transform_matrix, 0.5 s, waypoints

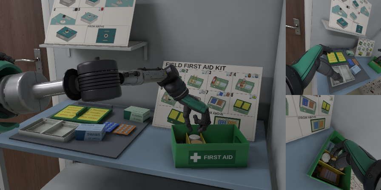R 359 -737 92, 0 0 -100, 16 -99 0, 16, tips 15 31 125, 23 62 125, 6 62 125, -10 41 66, -21 39 59. L 439 34 289, -10 -83 -55, -98 17 -7, 96, tips 15 12 123, 21 -106 124, 4 -106 125, -13 -107 122, -28 -104 102. Base. Camera -598 -711 507, 94 16 -29, 16 -99 -1
right matrix: 0.987 0.161 -0.002 0.359 0.161 -0.987 0.004 -0.737 -0.001 -0.004 -1.000 0.092; gripper: 0.016; thumb: 0.015 0.031 0.125; index: 0.023 0.062 0.125; middle: 0.006 0.062 0.125; ring: -0.010 0.041 0.066; little: -0.021 0.039 0.059
left matrix: -0.150 -0.983 -0.104 0.439 -0.534 0.170 -0.828 0.034 0.832 -0.069 -0.551 0.289; gripper: 0.096; thumb: 0.015 0.012 0.123; index: 0.021 -0.106 0.124; middle: 0.004 -0.106 0.125; ring: -0.013 -0.107 0.122; little: -0.028 -0.104 0.102
base: 0.000 0.000 0.000

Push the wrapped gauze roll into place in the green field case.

right matrix: 0.987 0.160 -0.002 0.361 0.160 -0.987 0.000 -0.737 -0.002 -0.001 -1.000 0.092; gripper: 0.006; thumb: 0.015 0.037 0.123; index: 0.023 0.059 0.125; middle: 0.006 0.059 0.124; ring: -0.010 0.040 0.065; little: -0.021 0.039 0.058
left matrix: -0.151 -0.983 -0.104 0.439 -0.534 0.170 -0.828 0.034 0.832 -0.070 -0.551 0.290
